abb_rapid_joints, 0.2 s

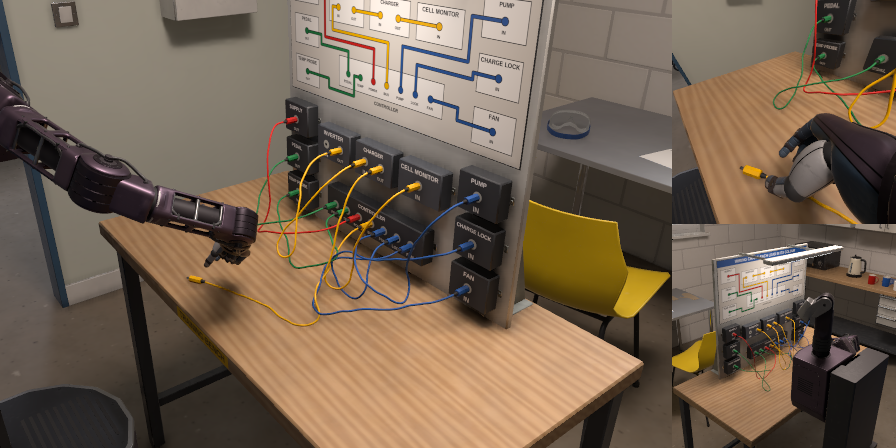R joints 41 70 -64 57 136 -73 -48, 390 -392 872, -42 50 -76, 86 49 -15, 15, tips 13 20 104, 13 59 105, 6 37 62, -9 34 55, -18 33 50. Torso joints 711. Base. Camera -139 -1515 1568, 54 71 -45, 79 -61 0
MoveAbsJ [41.0,69.7,-64.1,57.4,136.4,-72.8,-47.8], vmax, fine, tool0;
g_MoveTo 15.3;
Set_thumb [12.6,19.9,104.1];
Set_index [12.5,58.9,105.4];
Set_middle [5.7,36.8,62.3];
Set_ring [-8.7,33.9,55.2];
Set_little [-17.9,32.9,49.8];
Set_torso [710.6];
Set_base [0.0,0.0,0.0];

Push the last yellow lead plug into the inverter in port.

MoveAbsJ [37.3,67.3,-62.4,53.4,139.9,-71.8,-54.1], vmax, fine, tool0;
g_MoveTo 15.6;
Set_thumb [12.5,19.1,104.7];
Set_index [12.1,59.4,105.3];
Set_middle [5.6,37.2,61.7];
Set_ring [-8.7,33.9,55.3];
Set_little [-17.3,33.2,49.3];
Set_base [0.0,-0.2,0.0];
